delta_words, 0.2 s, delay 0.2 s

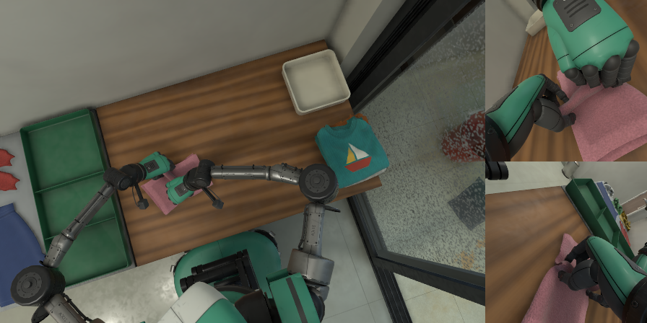R -205 1143 78, -9 99 13, -83 0 -56, 1, tips 15 36 124, 16 58 124, 6 45 62, -10 43 56, -22 42 51. L -266 1144 154, 1 100 0, -83 1 -56, 12, tips 15 -27 124, 15 -65 126, 6 -43 74, -10 -40 66, -21 -39 59. Base. Camera 1164, 0 99 17, 100 0 0

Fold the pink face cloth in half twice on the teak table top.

R left 3 near 1 close 1t502512496i502489496m500500501r500499500l501499500 L left 4 down 1 near 3 tipaway 0 close 12t500495500i501510499m500500500r500500500l500500500 B500500500
